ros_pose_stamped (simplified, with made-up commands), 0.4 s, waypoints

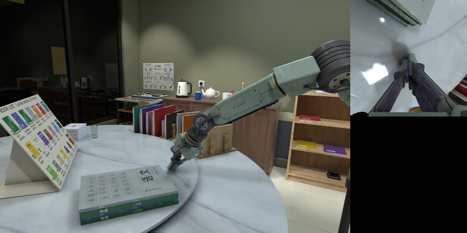R 842 -274 18, 31 -48 -82, 44 -70 57, 0. Base. Camera 1038 491 379, -25 -95 -21, -97 25 1
pose: {position: {x: 0.8418, y: -0.2742, z: 0.0176}, orientation: {x: 0.918, y: 0.265, z: 0.085, w: 0.284}}
gripper: {position: 0.0000}
base: {forward: 0.0000, left: 0.0000, turn_left: 0.000}

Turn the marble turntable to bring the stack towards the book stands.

pose: {position: {x: 0.8402, y: -0.2743, z: 0.0127}, orientation: {x: 0.918, y: 0.266, z: 0.082, w: 0.282}}
